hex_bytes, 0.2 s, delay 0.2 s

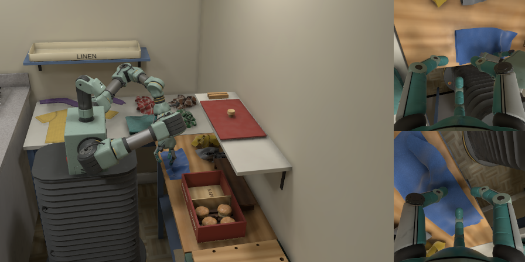R -112 1122 1699, -3 100 -1, -68 -1 73, 51, tips 0 -34 147, 29 17 146, -29 17 147. L -122 1017 1851, 26 95 -19, 63 -32 -71, 50, tips 0 33 147, 28 -16 147, -29 -17 146. Base. Camera 1156, 2 49 87, 100 -4 0

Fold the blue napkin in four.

7FA7FD835800800800A53800800800800800800800800800800800800800800800A5B800800800800800800800800800800800800
